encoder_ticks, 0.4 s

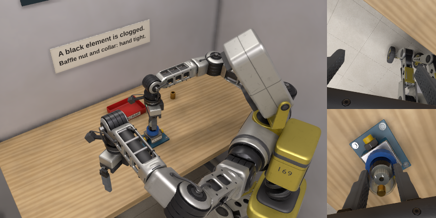R joints 98 6 -97 71 -81 87 -164, 492 13 99, 0 0 -100, 74 -67 0, 37. L joints -5 118 21 104 121 -96 22, 354 391 256, 0 0 -100, 0 -100 0, 110. Torso joints 367. Base. Camera -87 854 1047, 40 -65 -65, -85 -53 1
3160,2121,950,2851,1128,3040,180,37,1987,3391,2282,3229,3421,957,2298,110,367,0,0,2048

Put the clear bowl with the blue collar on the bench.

3178,2120,959,2846,1142,3058,231,31,1987,3391,2282,3229,3421,957,2298,110,367,0,0,2048
